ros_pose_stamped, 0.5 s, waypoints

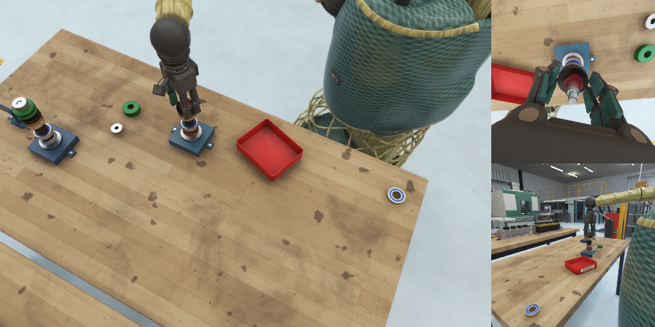R 701 0 173, 0 0 -100, 29 -96 0, 52. Camera 805 639 966, -20 -44 -87, -92 40 1
pose: {position: {x: 0.7013, y: 0.0002, z: 0.1727}, orientation: {x: -0.990, y: -0.144, z: 0.000, w: 0.001}}
gripper: {position: 0.0521}

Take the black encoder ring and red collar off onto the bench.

pose: {position: {x: 0.7010, y: -0.0001, z: 0.2028}, orientation: {x: -0.990, y: -0.145, z: 0.000, w: 0.001}}
gripper: {position: 0.0422}
